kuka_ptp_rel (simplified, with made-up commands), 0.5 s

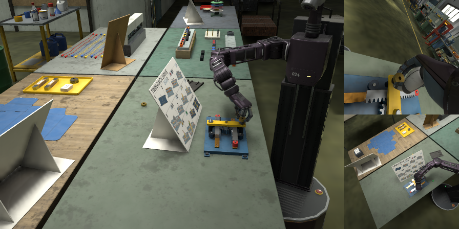R joints 85 43 -82 76 116 -72 -55, 543 -140 94, -3 0 -100, 10 99 -1, 21, tips 12 21 104, 19 54 105, 5 55 105, -9 36 47, -18 35 43. Torso joints 644. Base. Camera 1707 245 739, -75 -47 -46, -53 85 -2

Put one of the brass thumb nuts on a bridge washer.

PTP_REL {A1 -0.60, A2 1.15, A3 -0.02, A4 1.96, A5 -1.00, A6 2.74, A7 3.32}
GRIP(5.9)
